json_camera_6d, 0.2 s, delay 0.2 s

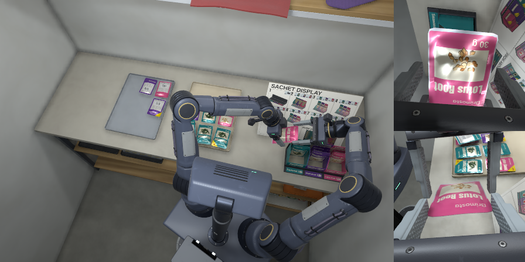R 427 10 1149, -80 10 59, 20 -88 43, 79. L 380 13 1177, 56 47 69, 20 -88 43, 92. Base. Camera 1305, -5 -45 -89
{"right": {"position": [0.427, 0.010, 1.149], "rotation": [-0.558, -0.466, -0.687, 0.203, -0.879, 0.431], "gripper": 0.079}, "left": {"position": [0.380, 0.013, 1.177], "rotation": [-0.805, 0.101, 0.584, 0.204, -0.878, 0.433], "gripper": 0.092}, "base": [0.000, 0.000, 0.000]}

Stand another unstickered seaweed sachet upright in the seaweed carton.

{"right": {"position": [0.485, 0.011, 1.112], "rotation": [-0.710, -0.268, -0.651, 0.066, -0.946, 0.317], "gripper": 0.078}, "left": {"position": [0.314, -0.018, 1.188], "rotation": [-0.871, 0.262, 0.416, 0.001, -0.845, 0.535], "gripper": 0.092}, "base": [0.000, 0.000, 0.000]}
